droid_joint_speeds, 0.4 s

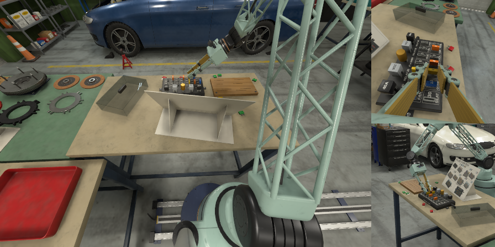R joints 8 42 99 55 64 45, 820 135 91, 0 75 -67, 100 1 0, 28. Torso joints 24. Camera 52 207 583, 58 -3 -82, -4 -100 0

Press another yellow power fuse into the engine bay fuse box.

[-0.01, 0.03, 0.02, 0.02, -0.03, -0.04, 0.89, 0.000]
